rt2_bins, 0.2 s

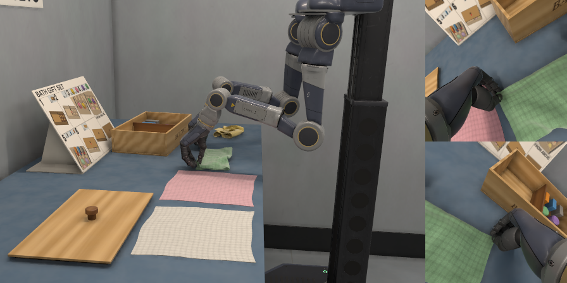R 459 -83 26, -17 9 -98, 98 1 -17, 0, tips 13 42 122, 21 51 125, 3 51 124, -13 53 122, -29 57 110. L 448 141 26, -17 -9 -98, -98 0 18, 0, tips 16 -37 123, 20 -52 125, 5 -50 124, -13 -54 122, -29 -56 110. Base. Camera 261 1563 475, 9 -96 -26, -100 -10 2

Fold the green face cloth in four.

0 129 128 128 128 128 128 188 128 121 129 128 134 129 129 132 128 128 131 128 129 130 128 129 128 129 128 128 128 182 127 135 130 128 121 128 127 121 128 129 125 128 129 126 127 128 128 128
